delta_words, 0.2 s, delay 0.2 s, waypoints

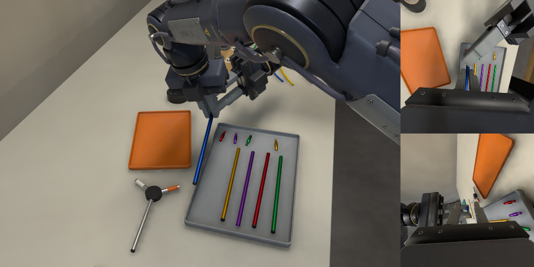R 27 455 625, -77 31 -56, 28 95 14, 32. L 14 457 585, 28 95 14, 93 -24 -26, 8. Camera 572, -1 66 75, 100 2 0

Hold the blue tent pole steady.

R right 0 close 32 L down 1 tipaway 0 close 8
